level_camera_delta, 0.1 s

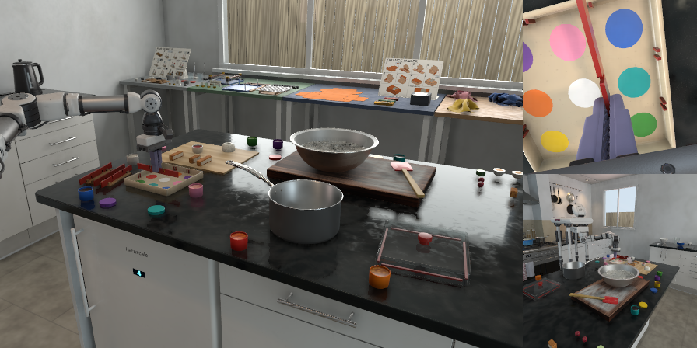R -347 498 1358, 1 100 0, -51 0 -86, 3. Base. Camera 557, 0 36 93, 100 0 0

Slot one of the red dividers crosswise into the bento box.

R499512501501500501497
